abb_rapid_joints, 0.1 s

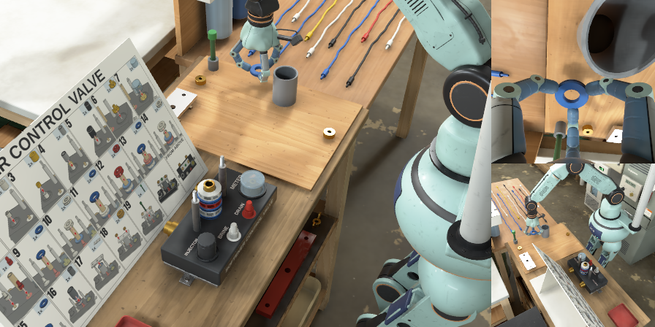R joints 18 43 92 3 40 -89, 517 -167 49, 0 0 -100, 35 94 0, 42, tips 0 -31 134, 24 14 132, -24 14 132. Torso joints 309. Base. Camera -49 1047 1067, 31 -63 -71, -89 -45 1
MoveAbsJ [17.6,42.9,92.0,2.7,40.1,-89.2], vmax, fine, tool0;
g_MoveTo 41.5;
Set_thumb [0.0,-31.3,133.8];
Set_index [24.1,13.7,132.0];
Set_middle [-23.7,13.5,131.9];
Set_torso [309.0];
Set_base [0.0,0.0,0.0];

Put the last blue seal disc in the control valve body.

MoveAbsJ [14.9,38.3,95.7,2.3,40.9,-85.5], vmax, fine, tool0;
g_MoveTo 26.5;
Set_thumb [0.0,-26.7,132.2];
Set_index [17.2,9.9,128.9];
Set_middle [-16.1,9.9,128.3];
